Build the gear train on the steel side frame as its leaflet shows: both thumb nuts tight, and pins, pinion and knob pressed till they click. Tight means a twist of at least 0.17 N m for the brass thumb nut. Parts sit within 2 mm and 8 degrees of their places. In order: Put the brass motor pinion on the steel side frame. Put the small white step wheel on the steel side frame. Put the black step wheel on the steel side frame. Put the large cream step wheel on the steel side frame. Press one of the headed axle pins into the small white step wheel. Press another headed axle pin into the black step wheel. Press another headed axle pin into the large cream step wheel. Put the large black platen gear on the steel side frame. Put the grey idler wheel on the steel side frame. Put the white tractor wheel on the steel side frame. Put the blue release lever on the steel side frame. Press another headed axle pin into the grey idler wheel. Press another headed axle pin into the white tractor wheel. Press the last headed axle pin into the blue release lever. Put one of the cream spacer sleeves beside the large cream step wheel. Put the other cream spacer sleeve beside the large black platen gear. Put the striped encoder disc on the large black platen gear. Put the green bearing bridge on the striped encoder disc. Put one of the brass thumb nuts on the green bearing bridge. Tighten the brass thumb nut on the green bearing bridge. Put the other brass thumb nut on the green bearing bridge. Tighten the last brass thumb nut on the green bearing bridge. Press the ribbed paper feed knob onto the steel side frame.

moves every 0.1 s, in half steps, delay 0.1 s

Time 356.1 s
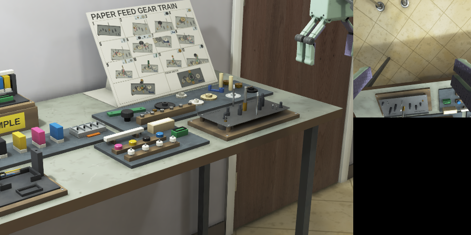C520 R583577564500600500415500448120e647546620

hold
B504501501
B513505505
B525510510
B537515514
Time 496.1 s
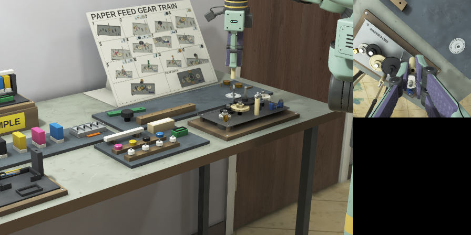C520 R541602654500600501519499598010e629564657

R501512484
hold
hold
hold
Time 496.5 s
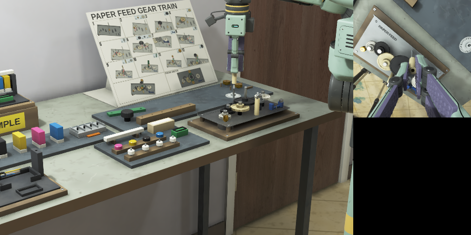C520 R542604649500600500518500598010e629565657

R500504500
R501506498
R501506498
R500508500
R499510502
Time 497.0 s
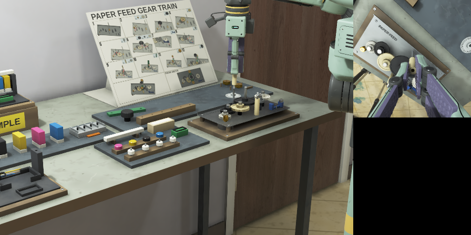C520 R542605649500600500518500598010e629565657

R500510500
R500506500
hold
hold
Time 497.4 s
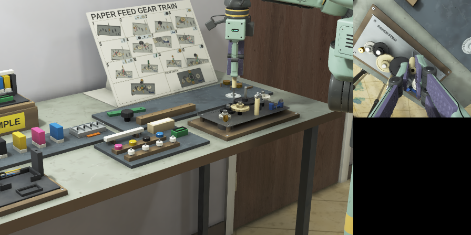C520 R542607649500600500518500598010e629566657

R500512500
R500526500
R500536500
R500540500
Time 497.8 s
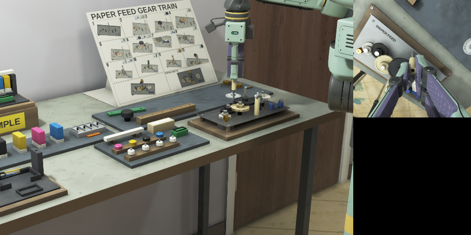C520 R542609649500600500518500598010e630567658

R500540500
R501538498
R498534499
R500526500
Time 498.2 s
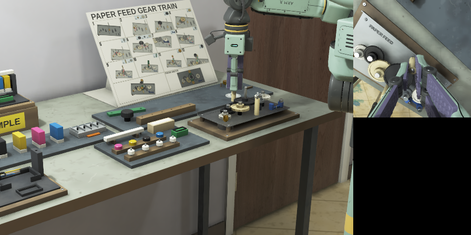C520 R542617649500600500518500598010e630571659

R500514500
hold
hold
R500502500500500500514
